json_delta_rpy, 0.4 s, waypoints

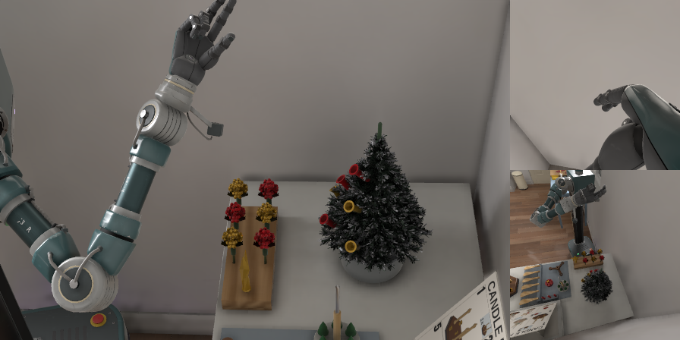R 573 -140 673, 64 -6 77, 11 99 -1, 96, tips 15 -12 123, 24 105 124, 6 106 125, -10 40 66, -21 39 60. Camera 466 -1380 1530, 7 70 -71, 98 -17 -6

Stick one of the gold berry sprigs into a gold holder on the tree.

{"arm": {"position": {"x": 44.8, "y": 23.5, "z": -117.9}, "rotation": {"roll": 51.5, "pitch": 30.8, "yaw": 30.5}, "thumb": {"thumb_x": -0.2, "thumb_y": 0.3, "thumb_z": 0.1}, "index": {"index_x": -1.3, "index_y": 0.3, "index_z": -0.1}, "middle": {"middle_x": -0.5, "middle_y": 0.0, "middle_z": 0.0}, "ring": {"ring_x": -0.3, "ring_y": 0.0, "ring_z": -0.2}, "little": {"little_x": 0.3, "little_y": 0.0, "little_z": -0.2}}}
